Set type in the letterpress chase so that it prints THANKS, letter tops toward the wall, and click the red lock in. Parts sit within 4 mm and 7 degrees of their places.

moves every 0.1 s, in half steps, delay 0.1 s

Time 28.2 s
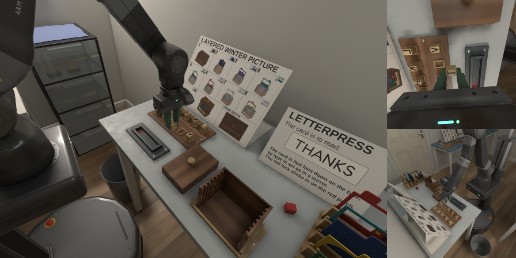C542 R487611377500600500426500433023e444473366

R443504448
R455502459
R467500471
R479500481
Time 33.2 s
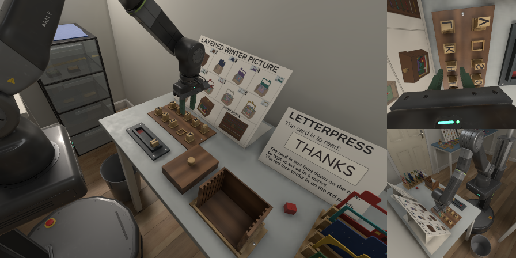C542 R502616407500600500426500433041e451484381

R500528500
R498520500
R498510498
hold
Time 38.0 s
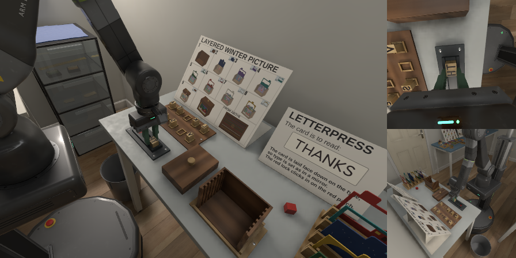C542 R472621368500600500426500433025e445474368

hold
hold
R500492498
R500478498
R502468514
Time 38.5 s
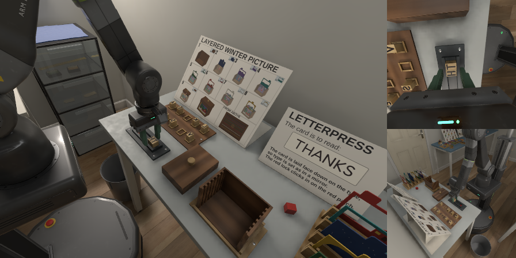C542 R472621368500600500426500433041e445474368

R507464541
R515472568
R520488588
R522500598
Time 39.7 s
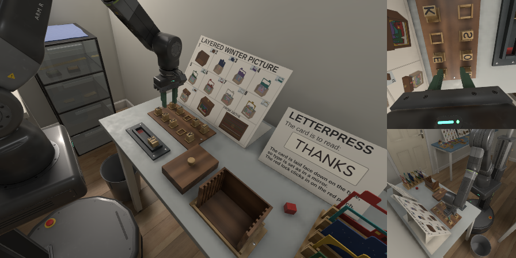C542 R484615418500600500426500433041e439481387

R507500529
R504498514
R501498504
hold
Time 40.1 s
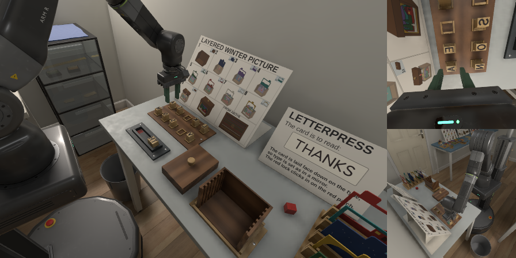C542 R486616425500600500426500433041e440484390

hold
hold
hold
R500512498
R500526498
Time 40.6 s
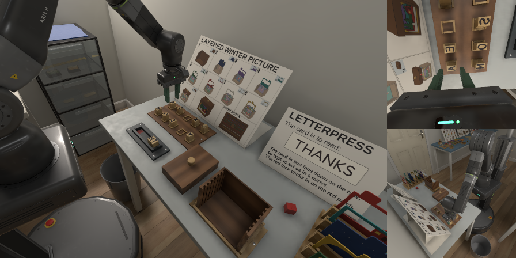C542 R486616426500600500426500433041e440484391

R500528498
R500520498
R497510496
hold
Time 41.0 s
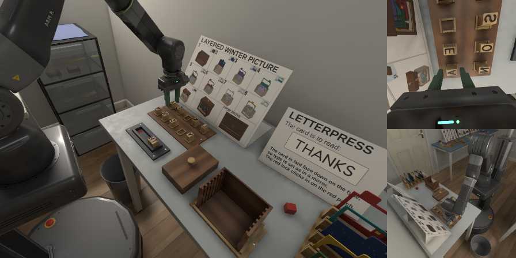C542 R486621426500600500426500433041e442487393

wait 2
R500498500500500500460
hold
R500500498
hold
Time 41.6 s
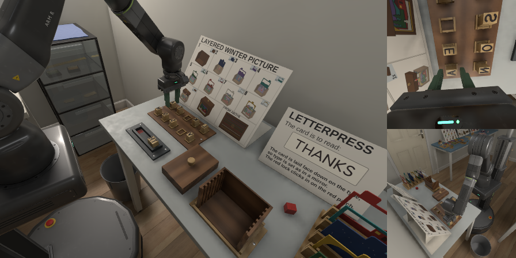C542 R486621426500600500426500433041e442488393

hold
hold
R500492498
R500478498
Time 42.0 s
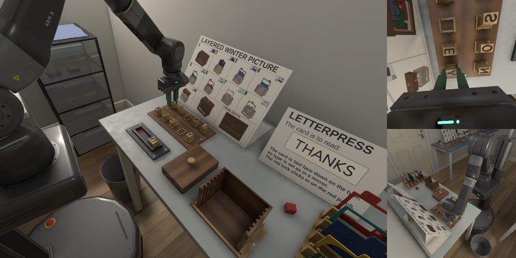C542 R486621426500600500426500433023e442488393

R496460488
R491446471
R483452446
R475476419
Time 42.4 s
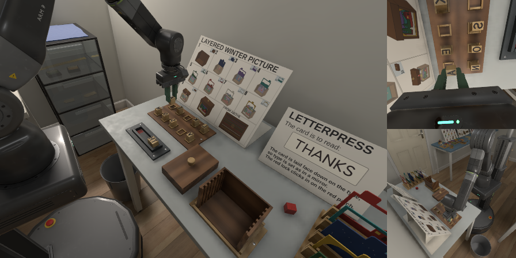C542 R484613422500600500426500433023e439482389

R470496404
R470502400
R470500400
R470500400
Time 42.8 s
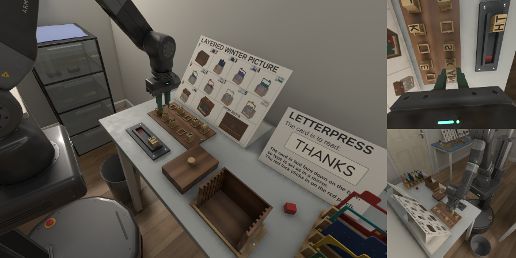C542 R478611401500600501426500433023e436474378

R468502404
R471502407
R475500419
R479500434
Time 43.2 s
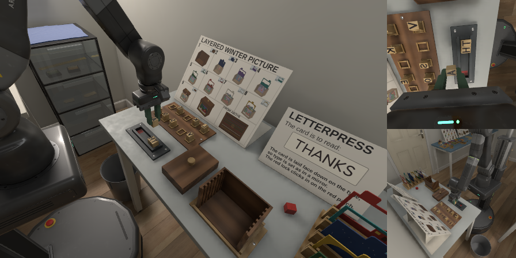C542 R472612381500600501426500433023e435469369

R484500454
R489500469
R495500483
hold
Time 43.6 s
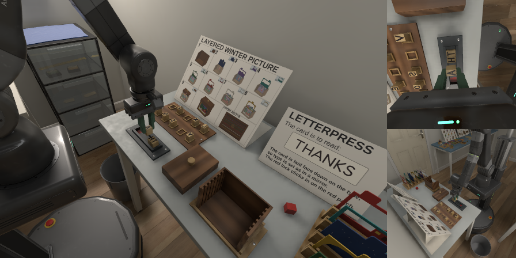C542 R469612372500600500426500433023e435468364

hold
hold
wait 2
R498510498
R498520498
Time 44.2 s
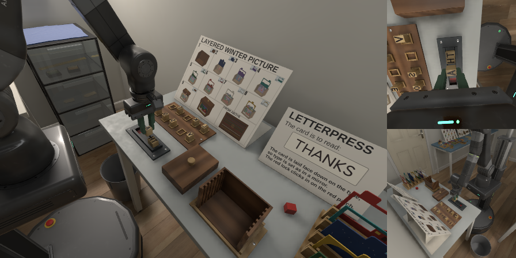C542 R469612371500600500426500433023e435468364

R498526500
R498526500
R498524500
R500520498
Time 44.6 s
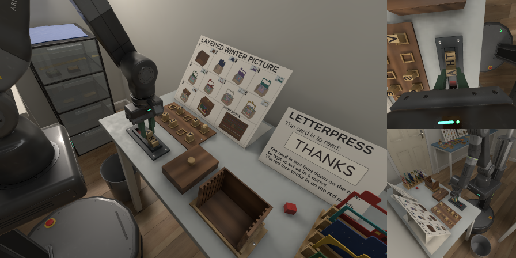C542 R469617371500600500426500433023e440471368

R501514496
R503510495
hold
hold
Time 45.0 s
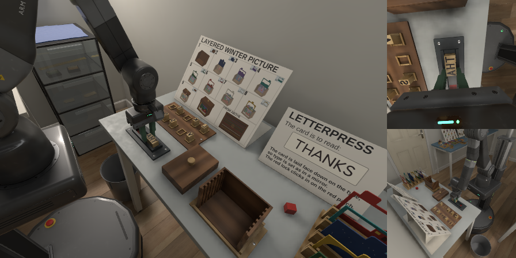C542 R469621371500600500426500433023e443474370

hold
R498500498500500498518
hold
R500500498500500500500
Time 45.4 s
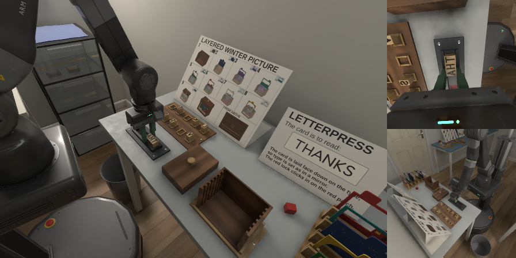C542 R469621371501600500426500433023e443474370

hold
hold
R498500500
R498492500
R498476500
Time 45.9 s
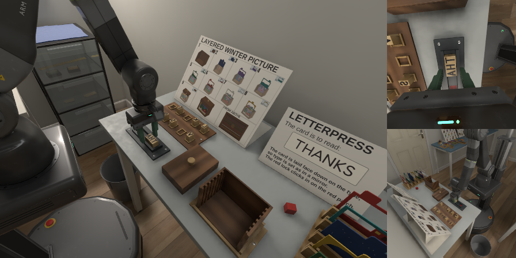C542 R469621371500600500426500433041e443474370

R499466518
R500466551
R503476583
R504492603
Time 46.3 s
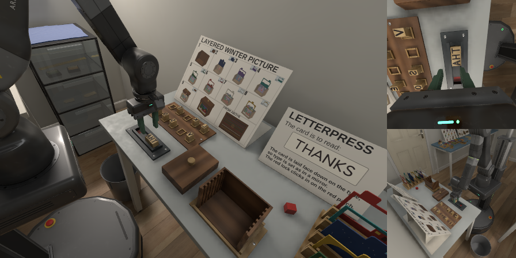C542 R470615378501600500426500433041e437470369

R505502609
R505504607
R505504592
R504502576
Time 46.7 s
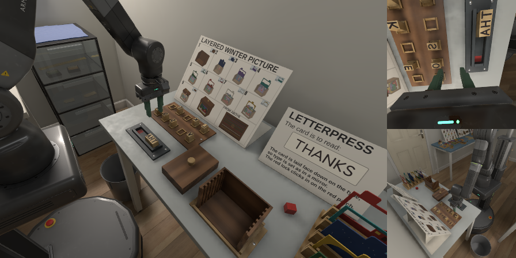C542 R471615402500600499426500433041e434474379

R503502554
R500500535
R499500518
hold
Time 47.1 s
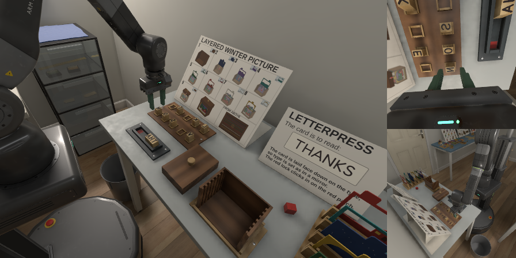C542 R471615413500600499426500433041e433477385

R500498500
hold
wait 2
R500512498
R500526498
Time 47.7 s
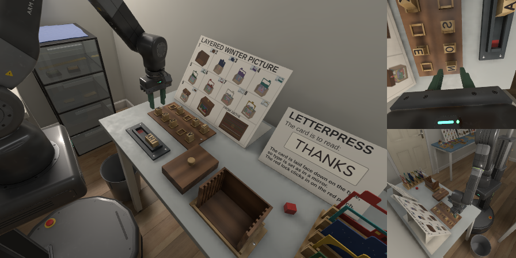C542 R472615413500600500426500433041e433477385

R500528498
R500522498
R500510498
hold
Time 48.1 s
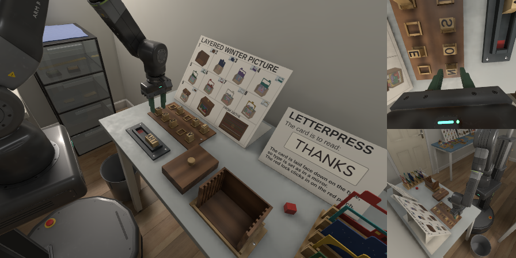C542 R472621413500600500426500433041e435481389

hold
R498500498500500500460
hold
hold
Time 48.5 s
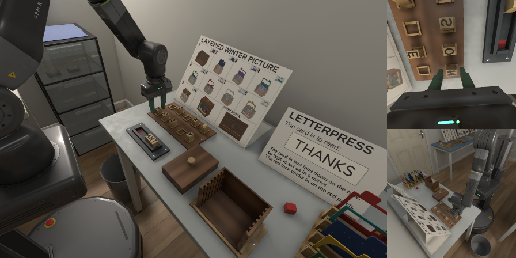C542 R472622413500600500426500433041e435481389

R500498498
hold
hold
R500490498
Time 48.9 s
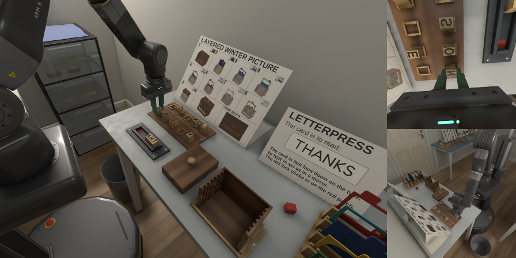C542 R472622413500600500426500433023e435481389

R500476498
R497460484
R494448461
R489454433
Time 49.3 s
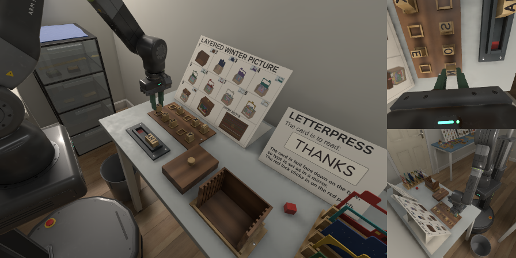C542 R471615411500600500426500433023e434478386

R487478407
R485498395
R485504393
R487504405
